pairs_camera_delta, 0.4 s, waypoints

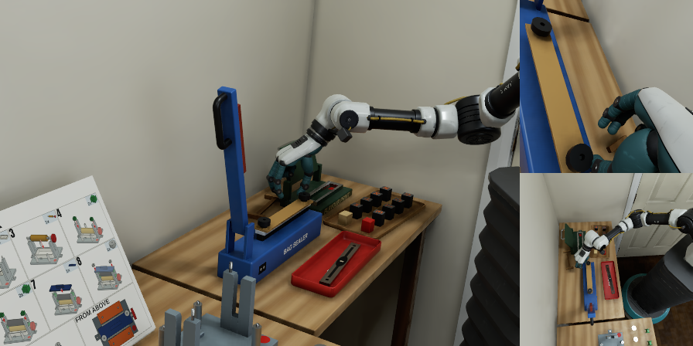R 74 45 1762, -7 94 35, -97 2 -24, 34, tips 15 25 123, 24 74 125, 6 74 125, -10 40 66, -22 39 60. Base. Camera 748, 7 -94 -34

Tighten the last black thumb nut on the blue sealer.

position x=+32 y=+4 z=-10 rotation rx=+1.9 ry=-22.8 rz=-8.6 grip=+6 thumb thumb_x=-1 thumb_y=-6 thumb_z=+1 index index_x=+0 index_y=+0 index_z=+0 middle middle_x=+0 middle_y=+0 middle_z=+0 ring ring_x=+0 ring_y=+0 ring_z=+0 little little_x=+0 little_y=+0 little_z=+0
